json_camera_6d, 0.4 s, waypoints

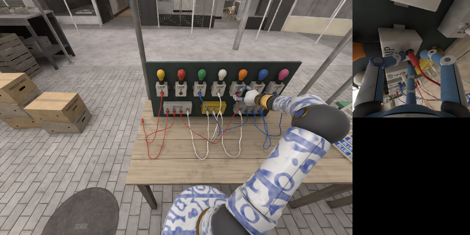R 389 -140 842, -28 -31 91, -24 94 24, 32, tips 0 -22 145, 26 15 146, -18 9 145. Base. Head 0 46. Camera 773, 0 -70 -72
{"arm": {"position": [0.389, -0.140, 0.842], "rotation": [0.929, 0.153, 0.337, -0.243, 0.939, 0.243], "gripper": 0.032, "thumb": [0.000, -0.022, 0.145], "index": [0.026, 0.015, 0.146], "middle": [-0.018, 0.009, 0.145]}, "base": [0.000, 0.000, 0.000], "head": [-0.001, 0.801]}

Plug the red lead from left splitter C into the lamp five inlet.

{"arm": {"position": [0.392, -0.132, 0.845], "rotation": [0.935, 0.219, 0.280, -0.319, 0.866, 0.386], "gripper": 0.035, "thumb": [0.000, -0.024, 0.146], "index": [0.023, 0.013, 0.146], "middle": [-0.021, 0.012, 0.146]}, "base": [0.000, 0.000, 0.000], "head": [-0.003, 0.800]}
